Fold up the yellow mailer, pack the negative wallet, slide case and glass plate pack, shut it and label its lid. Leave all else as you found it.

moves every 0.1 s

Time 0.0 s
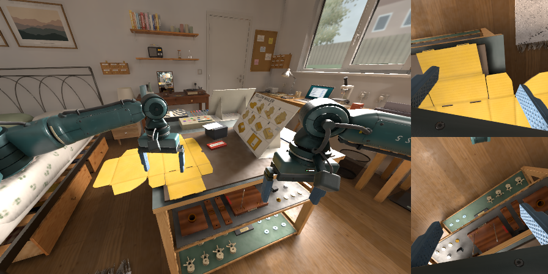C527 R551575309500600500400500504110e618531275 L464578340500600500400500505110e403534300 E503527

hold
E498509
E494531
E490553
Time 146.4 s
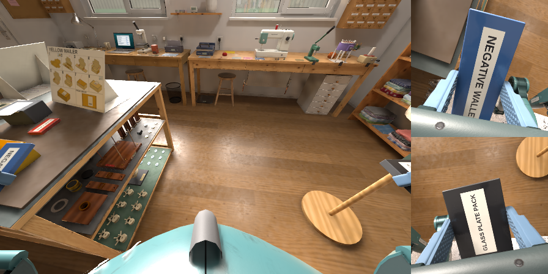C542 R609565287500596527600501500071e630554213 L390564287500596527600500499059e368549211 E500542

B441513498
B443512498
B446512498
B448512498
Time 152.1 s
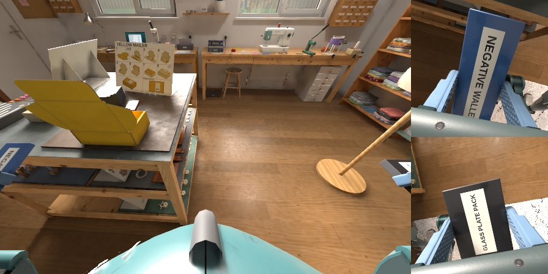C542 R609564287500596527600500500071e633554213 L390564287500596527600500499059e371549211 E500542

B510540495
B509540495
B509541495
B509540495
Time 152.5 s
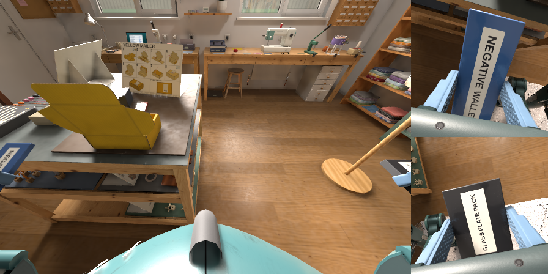C542 R609564287500596527600500500071e633554213 L390564287500596527600500499059e371549211 E500542

B509540495
B509539495
B509539495
B509538495
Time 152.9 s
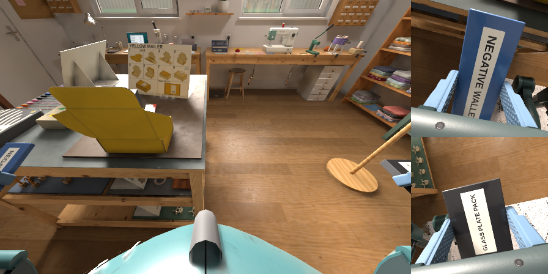C542 R609565287500596527600500500071e633554213 L390564287500596527600500499059e371549211 E500542

B509538496
B509537496
B509536495
B508535495
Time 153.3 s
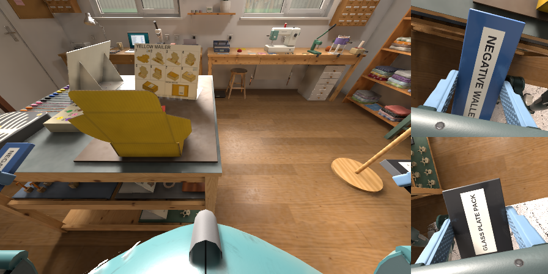C542 R609564287500596527600500500071e632554213 L390564287500596527600500499059e371549211 E500542

B508534496
B508533496
B507532496
B507531496
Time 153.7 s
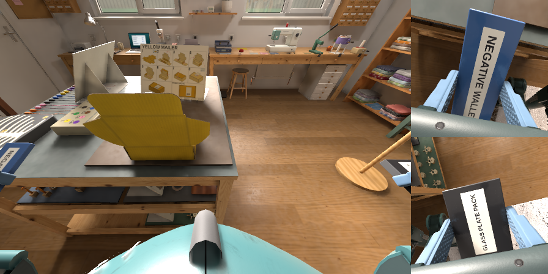C542 R609564287500596527600500500071e632554213 L390564287500596527600500499059e370549211 E500542

B507530496
B507529496
B506527497
B506525497
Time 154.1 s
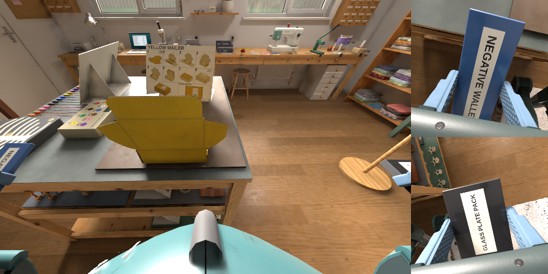C542 R609564287500596527600500500071e632554213 L390564287500596527600500499059e370549211 E500542

B505524497
B505522497
B505521498
B505519498
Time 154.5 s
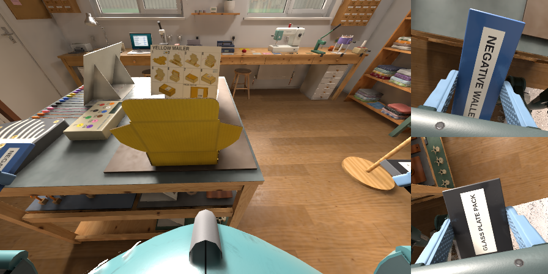C542 R609564287500596527600500500071e631554213 L390564287500596527600500499059e370549211 E500542

B504517498
B503516498
B503514498
B503512498
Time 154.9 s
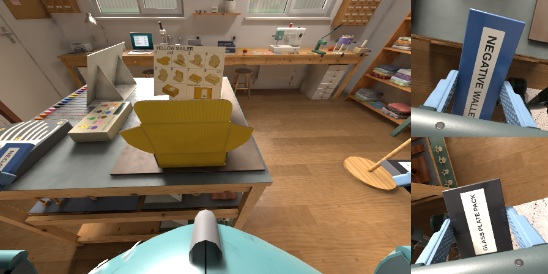C542 R609564287500596527600500500071e631554213 L390564287500596527600500499059e369549211 E500542

B502510499
B502508499
B501506499
B501504499
